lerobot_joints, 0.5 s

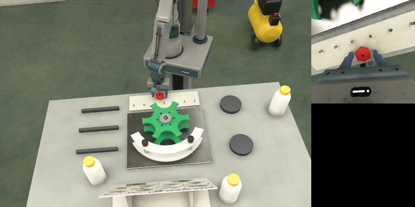R joints -26 23 -19 141 25 19 -28, 371 46 20, 0 0 -100, 19 -98 -1, 62. Torso joints 551. Base. Camera 1306 450 1259, -56 -26 -79, -34 94 -7
{"j1.pos": -25.8, "j2.pos": 23.2, "j3.pos": -19.5, "j4.pos": 141.1, "j5.pos": 25.3, "j6.pos": 18.6, "j7.pos": -27.5, "grip.pos": 56, "t1.pos": 550.8, "forward.pos": 0.0, "left.pos": 0.0, "turn_left.pos": 0.0}

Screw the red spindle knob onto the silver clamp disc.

{"j1.pos": -24.4, "j2.pos": 24.3, "j3.pos": -17.9, "j4.pos": 141.2, "j5.pos": 26.5, "j6.pos": 17.2, "j7.pos": -28.6, "grip.pos": 56, "t1.pos": 550.8, "forward.pos": 0.0, "left.pos": 0.0, "turn_left.pos": 0.0}
